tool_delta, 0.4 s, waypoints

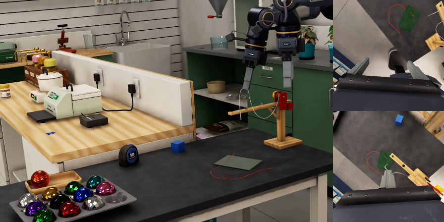R 239 326 1636, -25 97 -5, 27 12 96, 0. L 328 272 1422, 0 100 0, 28 0 96, 110. Camera 575, -2 23 97, 100 7 0

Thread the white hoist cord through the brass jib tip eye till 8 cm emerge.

R500500500500500500501 L500500500500500500500
